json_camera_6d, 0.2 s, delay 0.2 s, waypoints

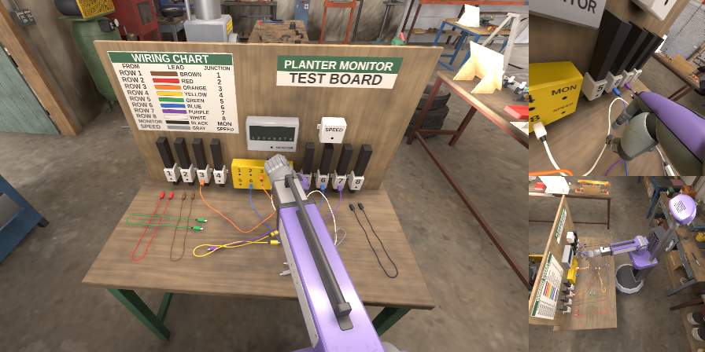R 117 64 961, -11 63 77, 94 -20 30, 0, tips 15 34 122, 17 61 122, 6 36 87, -9 32 79, -18 32 70. Base. Camera 1692, 0 -74 -67
{"arm": {"position": [0.117, 0.064, 0.961], "rotation": [-0.337, -0.750, 0.569, 0.935, -0.197, 0.295], "gripper": 0.000, "thumb": [0.015, 0.034, 0.122], "index": [0.017, 0.061, 0.122], "middle": [0.006, 0.036, 0.087], "ring": [-0.009, 0.032, 0.079], "little": [-0.018, 0.032, 0.070]}, "base": [0.000, 0.000, 0.000]}

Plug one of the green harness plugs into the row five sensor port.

{"arm": {"position": [0.002, 0.074, 0.929], "rotation": [-0.630, -0.498, 0.597, 0.777, -0.391, 0.494], "gripper": 0.000, "thumb": [0.015, 0.039, 0.121], "index": [0.017, 0.056, 0.121], "middle": [0.006, 0.036, 0.086], "ring": [-0.009, 0.031, 0.077], "little": [-0.018, 0.032, 0.070]}, "base": [0.000, -0.001, 0.000]}
